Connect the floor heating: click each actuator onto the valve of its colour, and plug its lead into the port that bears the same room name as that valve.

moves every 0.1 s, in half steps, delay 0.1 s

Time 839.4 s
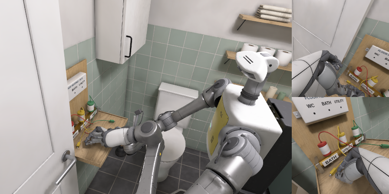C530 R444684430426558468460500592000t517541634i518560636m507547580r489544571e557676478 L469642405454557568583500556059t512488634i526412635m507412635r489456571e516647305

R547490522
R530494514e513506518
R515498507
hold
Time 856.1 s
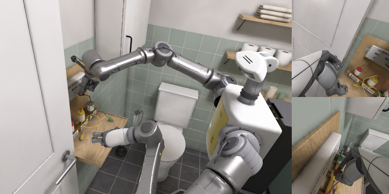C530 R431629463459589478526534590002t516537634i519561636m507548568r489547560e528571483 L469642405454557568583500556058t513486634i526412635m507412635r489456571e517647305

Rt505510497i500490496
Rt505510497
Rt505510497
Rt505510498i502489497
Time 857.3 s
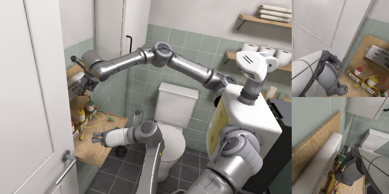C530 R430629463458588479526534590002t516537634i518562636m507548568r489547560e528571483 L469642405454557568583500556058t513486634i526412635m507412635r489456571e517647305

R491500505t505510497
R492500507500500503500t505510497
R496498505t505510497
R497498503t505510497
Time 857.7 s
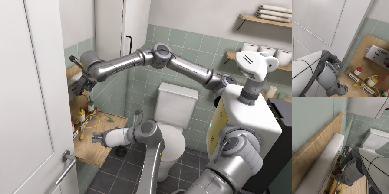C530 R427630464456587479525534590002t516537634i518562636m507548568r489547560e527573481 L469642405454557568583500556058t513486634i526412635m507412635r489456571e517647305

Rt505512496i502486495
Rt505514496i502484494
R500498503t505516495i503482493
Rt505518494i503480492
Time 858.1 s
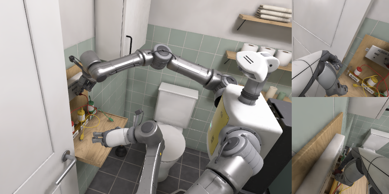C530 R427629464455587479525534591002t516537634i517562636m507548568r489547560e527573481 L469642405454557568583500556058t513486634i526412635m507412635r489456571e517647305

Rt505520493i504479491
Rt505521493i504478491
R500498503t506530487i506470485r500499500
R496498502t507537483i507463479
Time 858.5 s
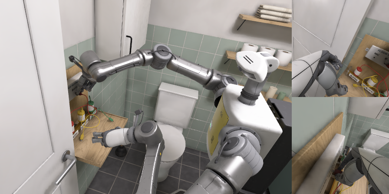C530 R427629464455587480525534591001t516537634i519561636m507548568r489547560e527574481 L469642405454557568583500556058t513486634i526412635m507412635r489456571e517647305

R492500501t507537482i507462478
R486500504t507537482i508462478
R484500507
R484500507
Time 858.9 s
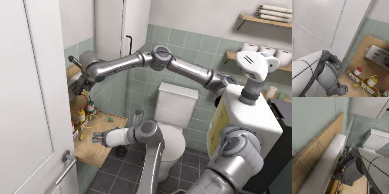C530 R426630464456587479525534591000t517538634i517561636m507548568r489546560e526575479 L469642405454557568583500556058t513486634i526412635m507412635r489456571e517647305

R488502506
Rt504537482
Rt504537482
Rt504537482
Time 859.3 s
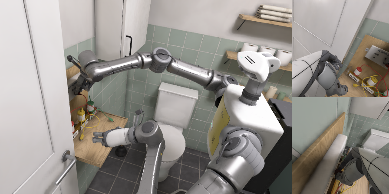C530 R425630464456587479525534591000t517538634i517561636m507548568r489546560e526577476 L470642405454557568583500556058t513486634i526412635m507412635r489456571e517647305

Rt504537482
R493500505t504534484i507464481r500501500
R497500503t504531486i507467483
R503498503t503529487i506468484
R507496503t503528488i506470485
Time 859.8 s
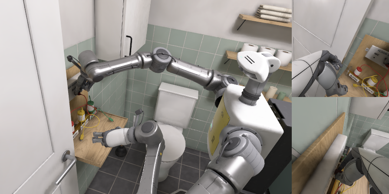C530 R425630464456587479525534591001t517538634i517561636m507548568r489547560e526576477 L469642405454557568583500556058t513486634i526412635m507412635r489456571e517647305

R509496502t503527489i506471486
R509496502t503527489
Rt503526489i506472487
Rt503526489i505472487
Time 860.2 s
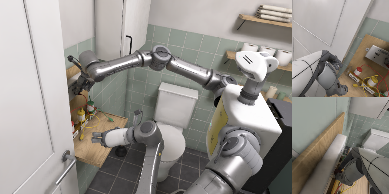C530 R425630464455587480525534591001t516538634i517561636m507548568r489547560e527574480 L469642405454557568583500556058t513486634i526412635m507412635r489456571e516647305

Rt503526490
Rt503526490i505473488
Rt503525490
R507496501500500500500t502521493i503478491
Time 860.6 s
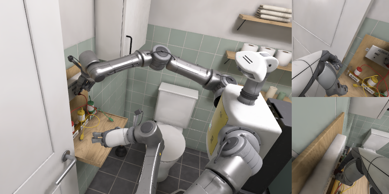C530 R425630464455587480525534590001t516537634i518561636m507548568r489547560e527574480 L469642405454557568583500556058t513486634i526412635m507412635r489456571e517647305

R504496501t501508498i501491497 L505498494
Rt500499500i501500500 L508498483
R504496501i500501500 L513498467
R503496503 L517496460e539528470
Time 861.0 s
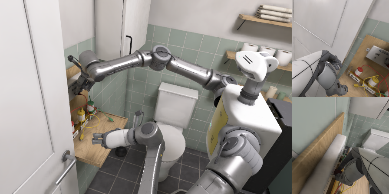C530 R425629464455587480525534590004t516536634i518563637m507548568r489547560e527575479 L470642403454557568583500556058t513486634i526412635m507412635r489456571e518647304

Rt500500499i500500499 L520490472500504503500e566620533
Rt500498499i500502499 L514492473500502503500e591692604
R505498504t499494500i499506499m500500502r500499503 L509498469e606700662
R510492503499498502500t499492501i499511499m500497505r500499505 L508502465500496500500e606666703
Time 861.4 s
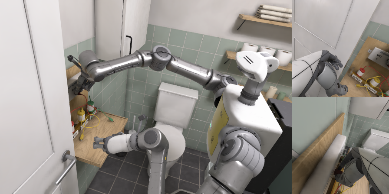C530 R425629465455587480525534590007t516534634i518566636m507548568r489547561e527575479 L473641395456557569584500554058t513486634i526412635m507412635r489456571e536677318

R520484503496496502500t498491501i498511500m500499507r500499506 L508502471e598618730
R529478503493486502500t499494500i499506500m500500504r500499506 L509506479500496500500e572566691
R541472497491472498500t499497500m500501507r500499505e525462558 L508506493e536524603
R548472485498456493500m500500502r500498504 Le511506534
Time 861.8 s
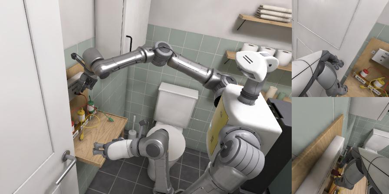C530 R429626464456586474519537591020t514525634i516576635m507547574r489545568e529571485 L474642390455557569584499555058t513486634i526412635m507412635r489456571e549693349

R551476469509444489500m500500502r500498503
R548490456520438488500t500501500m500500502
R543504453528436487500
R538518453532434489500
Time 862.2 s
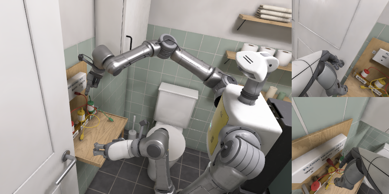C530 R440624456478592469479526594020t514526634i516576636m507547578r489543571e534563494 L474642390454557568583500556058t513486634i526412635m507412635r489456571e551693353

R532530454531434494500m500500502e498498493
R527540457531436499500e497502495 L503498500
R521546461532436502500e494510498
R517554463531436507500e493518502
